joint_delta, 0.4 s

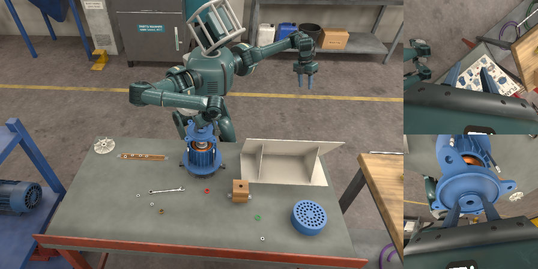R joints 136 55 -125 111 -45 104 49, 314 -266 1035, -46 -1 -89, 0 -100 1, 49. L joints 124 67 -94 114 100 -101 -43, 416 311 1087, 27 5 -96, 96 -1 27, 45. Torso joints 330. Base. Camera 1040 -762 1839, -59 41 -69, 58 82 -1

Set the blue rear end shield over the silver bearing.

R478510494512478477496488 L500501500501500500500500 B500500500
